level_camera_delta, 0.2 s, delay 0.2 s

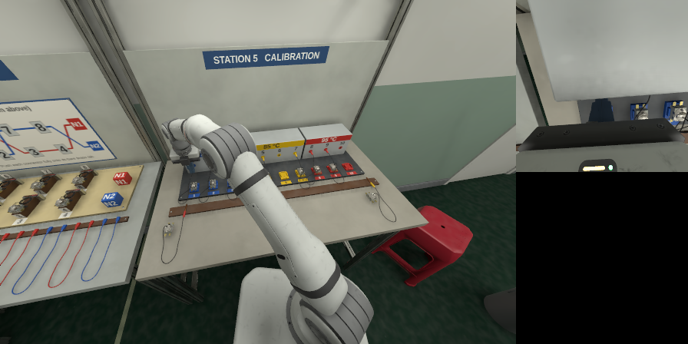R -305 568 559, -1 100 6, 98 0 18, 0. Base. Head 5 46. Camera 637, 0 72 69, 100 0 0

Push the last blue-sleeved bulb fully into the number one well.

R502500501503500500519 B500500500
